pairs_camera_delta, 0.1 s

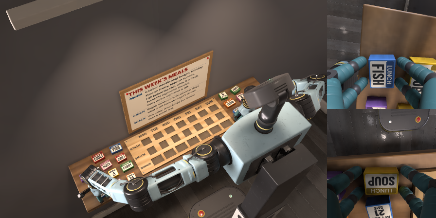R 443 56 1712, 3 58 81, -90 37 -23, 56, tips 19 -36 131, 19 36 131, -19 36 131, -19 -36 131. L -300 407 1488, 3 57 82, -62 -64 47, 44, tips 19 30 131, 19 -30 131, -19 -30 131, -19 29 131. Base. Camera 1461, -3 -58 -82

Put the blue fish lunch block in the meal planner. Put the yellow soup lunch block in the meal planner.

R: position x=+0 y=+0 z=+0 grip=-6 thumb thumb_x=+0 thumb_y=+5 thumb_z=+0 index index_x=+0 index_y=-5 index_z=+0 middle middle_x=+0 middle_y=-5 middle_z=+0 ring ring_x=+0 ring_y=+5 ring_z=+0 | L: position x=-1 y=+0 z=+0 grip=-7 thumb thumb_x=+0 thumb_y=-5 thumb_z=+0 index index_x=+0 index_y=+5 index_z=+0 middle middle_x=+0 middle_y=+5 middle_z=+0 ring ring_x=+0 ring_y=-5 ring_z=+0 | base forward=+0 left=+0 turn_left=+0.0
